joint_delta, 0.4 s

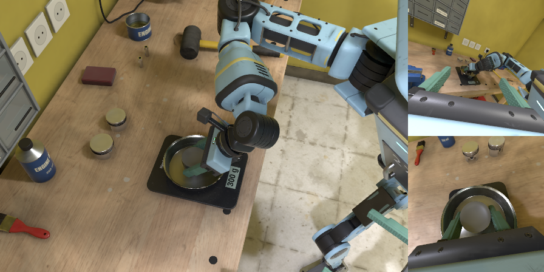R joints 126 61 -104 133 -130 98 112, 484 -338 936, 50 -43 -75, -65 -76 0, 57. L joints 66 30 -20 141 -103 58 15, 392 36 1133, 27 -96 -7, -94 -28 21, 110. Torso joints 386. Camera 704 128 1741, -28 -52 -81, -88 48 -1

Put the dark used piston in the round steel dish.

R492500497500492497504483 L500500500499500500499500
